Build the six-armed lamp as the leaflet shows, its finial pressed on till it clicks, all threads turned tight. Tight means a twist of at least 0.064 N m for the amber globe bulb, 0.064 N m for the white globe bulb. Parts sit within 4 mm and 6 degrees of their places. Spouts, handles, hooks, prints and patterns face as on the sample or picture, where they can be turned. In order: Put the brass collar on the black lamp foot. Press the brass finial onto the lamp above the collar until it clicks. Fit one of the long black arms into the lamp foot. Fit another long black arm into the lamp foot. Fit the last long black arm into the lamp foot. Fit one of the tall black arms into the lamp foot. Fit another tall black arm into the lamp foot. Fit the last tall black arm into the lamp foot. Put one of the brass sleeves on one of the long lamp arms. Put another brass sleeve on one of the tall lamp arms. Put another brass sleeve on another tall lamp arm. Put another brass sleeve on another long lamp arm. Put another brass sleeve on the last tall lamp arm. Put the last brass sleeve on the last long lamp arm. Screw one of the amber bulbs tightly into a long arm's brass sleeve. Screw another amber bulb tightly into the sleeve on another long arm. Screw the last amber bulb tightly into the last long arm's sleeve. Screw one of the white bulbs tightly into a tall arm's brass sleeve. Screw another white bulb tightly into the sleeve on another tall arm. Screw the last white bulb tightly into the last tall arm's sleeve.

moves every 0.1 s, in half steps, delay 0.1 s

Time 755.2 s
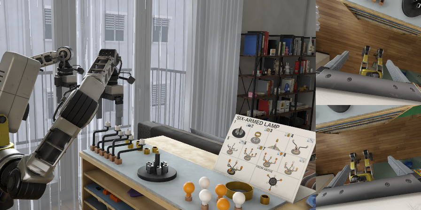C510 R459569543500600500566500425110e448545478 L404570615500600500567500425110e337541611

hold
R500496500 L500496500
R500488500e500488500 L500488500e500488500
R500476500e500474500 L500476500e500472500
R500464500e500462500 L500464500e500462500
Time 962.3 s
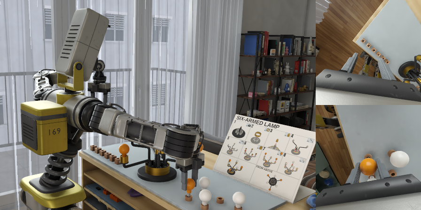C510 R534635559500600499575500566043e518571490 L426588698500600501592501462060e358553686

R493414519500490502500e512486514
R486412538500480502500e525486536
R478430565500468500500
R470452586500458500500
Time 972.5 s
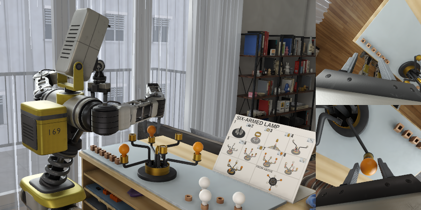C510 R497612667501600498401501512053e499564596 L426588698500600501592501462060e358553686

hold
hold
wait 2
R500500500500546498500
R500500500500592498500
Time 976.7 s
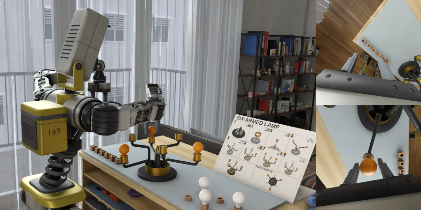C510 R497613667501600497433499426053e498568597 L426588698500600501592501462060e358553686

R500500500500398502500
R500500500500398502500e502492502
R500500500498398502500
R500500502500398502500
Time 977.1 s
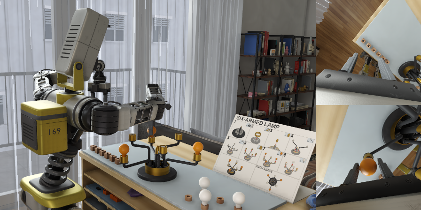C510 R497613667501600497494497400053e498567596 L426588698500600501592501462060e358553686

R500502502499398504500
R500500500497398504500
R500500500498398502500
R500500500500398502500e504492501
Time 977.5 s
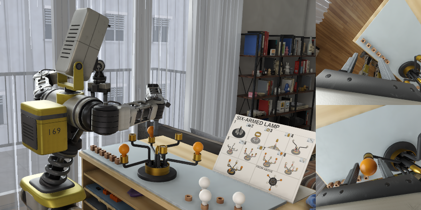C510 R497613667501600497566497425053e498567597 L426588698500600501592501462060e358553686

R500500500499398504500
R500498500499398504500
R500498500500398502500
R500500498498398502500
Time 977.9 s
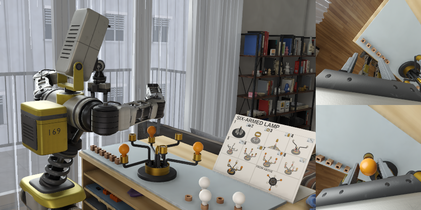C510 R497613667501600498600499493053e498566597 L426588698500600500592500462060e358553686

R500502500498398502500
R498502500500398502500e502494498 Le498500500
R500500500499398504500
R502498500499398504500
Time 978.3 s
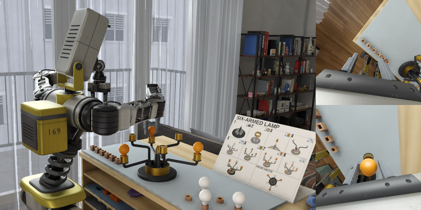C510 R497613667501600497569501572053e498565596 L426588698500600501592500462060e358553686

R498500500500398502500
R498500500500398502500
R500500500500398502500
R500500500498398502500e500492500 Le502500500
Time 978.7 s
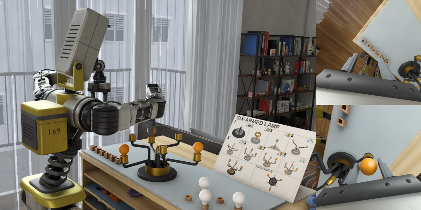C510 R497613667501600498499502600053e499566596 L426588698500600501592501462060e358553686

R500500500498398502500
R500500500499398504500
R500500500499398504500
R502500500500398502500
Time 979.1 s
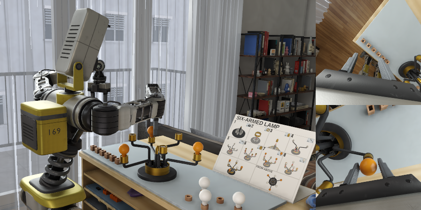C510 R497613667501600498429502570053e499565596 L426588698500600501592501462060e358553686

R500500500500398502500
R500500500498404502500e500494500 Le500502500
R500500500498440502500
hold
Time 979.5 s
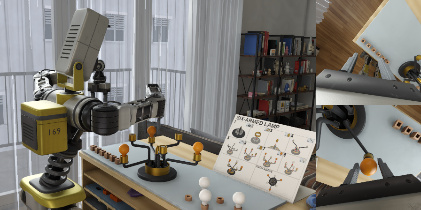C510 R497613667501600497401501513053e498564596 L426588698500600501592500462060e358553686

hold
hold
R500500500500500500488
hold
hold
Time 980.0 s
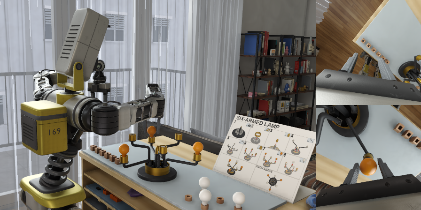C510 R497613667501600497401501512044e498564596 L426588698500600501592500462060e358553686

hold
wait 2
R500500500502546498500
R500500500502592498500
R500500500500608498500
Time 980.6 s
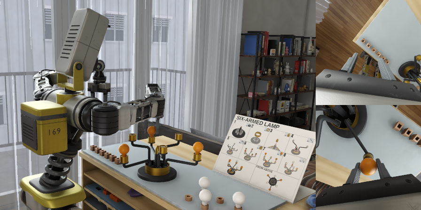C510 R497613667501600498407502536043e499565596 L426588698500600501592501462060e358553686

R500502500501610496500e498500502
R500502500501610496500
R500500500500610498500
R500500500500610498500
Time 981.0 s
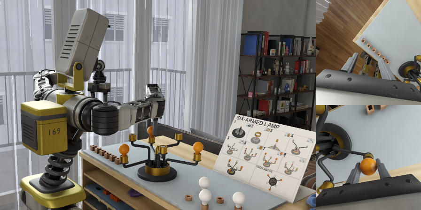C510 R497613667501600497463503593043e498565596 L426588698500600501592500462060e358553686

R500500500503610496500e502496498 Le498500500
R500500500503610496500
R500500500501608496500
R500502502500608498500
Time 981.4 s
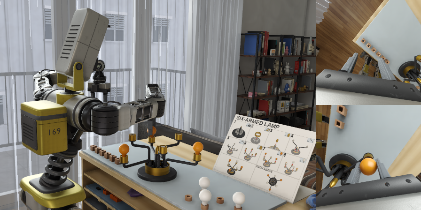C510 R497613667501600498535502594043e499565596 L426588697500600501592500462060e358553686

R500502502502610498500
R500500500503610496500e502498498 Le500500500
R500500500501610496500
R500500500500610498500
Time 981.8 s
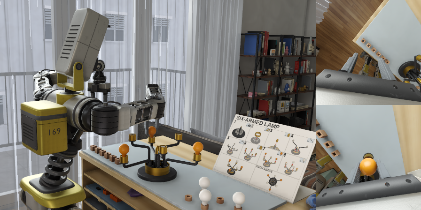C510 R497613667501600498593500537043e498566596 L426588697500600501592501462060e358553686

R500500500500610498500
R502500500501610496500
R500500500501608496500e500500498
R500500500503608496500
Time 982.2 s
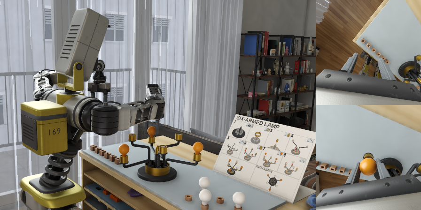C510 R497614667501600497590498456043e498567597 L426588697500600501592501462060e358553686

R500500500503610496500
R500500500500610498500
R500502500500610498500e500496500
R500500500501610496500
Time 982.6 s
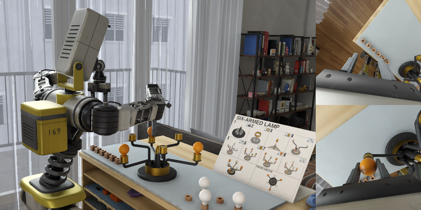C510 R497614667501600497528497404043e498567597 L426588698500600501592501462060e358553686

R500500500503610496500
R500500500503608496500
R500500500500608498500
R500502500500610498500
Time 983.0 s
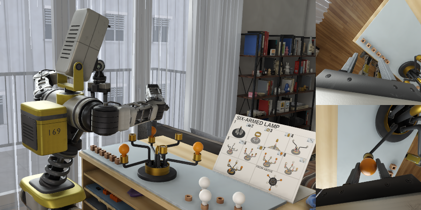C510 R497614667501600497439499421043e498568597 L426588698500600500592500462060e358553686

R500500500501602496500
R500500500500564498500e500500498
hold
hold
